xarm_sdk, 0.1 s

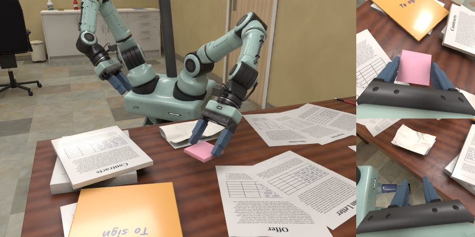R 262 15 137, -3 69 -72, 100 5 0, 35. L 472 414 87, 62 -25 -74, -38 -92 0, 75. Camera 1157 664 472, -83 -40 -39, -43 90 0
right.set_servo_cartesian([262.2, 15.4, 137.2, -179.7, -44.0, 92.4])
right.set_gripper_position(320)
left.set_servo_cartesian([472.4, 413.7, 87.1, -179.7, -42.1, -22.7])
left.set_gripper_position(677)

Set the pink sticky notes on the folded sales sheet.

right.set_servo_cartesian([262.2, 15.5, 137.3, -179.8, -44.0, 92.4])
left.set_servo_cartesian([417.7, 386.4, 91.1, -180.0, -42.2, -24.5])
left.set_gripper_position(604)
